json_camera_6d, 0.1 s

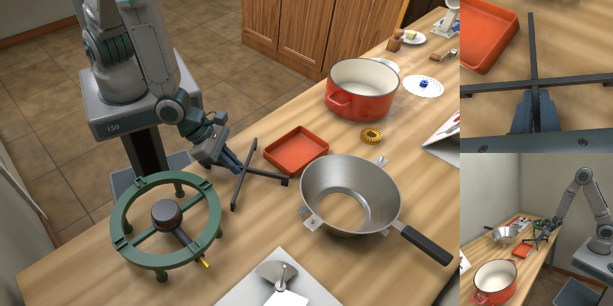R 17 36 820, 65 64 40, -30 71 -64, 8. Camera 657, -4 -68 -73
{"arm": {"position": [0.017, 0.036, 0.820], "rotation": [0.696, -0.291, -0.657, -0.304, 0.709, -0.637], "gripper": 0.008}}

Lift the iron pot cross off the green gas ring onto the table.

{"arm": {"position": [0.017, 0.037, 0.823], "rotation": [0.696, -0.291, -0.657, -0.304, 0.709, -0.637], "gripper": 0.048}}
